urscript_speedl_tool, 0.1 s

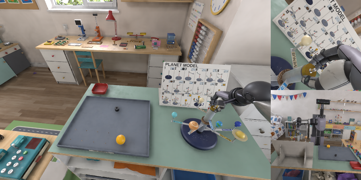R 357 413 354, 0 100 -1, 9 1 100, 21, tips 15 22 104, 19 56 105, 5 54 105, -9 36 47. Base. Head -8 41. Camera 1442, 0 66 76, 100 0 0

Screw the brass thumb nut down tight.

speedl(in_tool([-0.002, 0.000, -0.005, -0.02, -0.02, -1.74]), a=5)
rq_move(241)
set_thumb([0.000, 0.000, 0.000])
set_index([0.000, 0.000, 0.000])
set_middle([0.000, 0.000, 0.000])
set_ring([0.000, 0.000, 0.000])
set_base([0.000, 0.000, 0.00])
set_head([0.00, 0.00])
